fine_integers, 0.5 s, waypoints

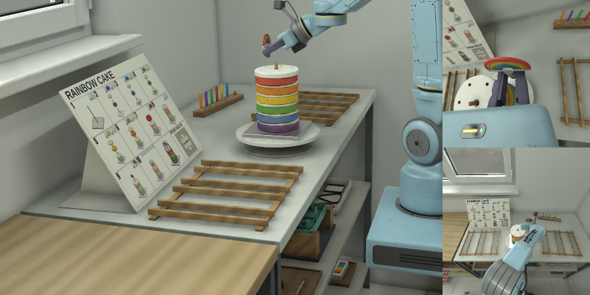R 505 -151 243, 86 9 -51, 9 -100 -4, 14. Base. Camera -19 1576 570, 35 -88 -31, -94 -35 -5
50538,-15053,24315,-26625,-855,-15164,1425,0,0,0

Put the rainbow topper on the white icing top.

45996,-6886,25475,-26383,-1575,-15771,954,0,2,1
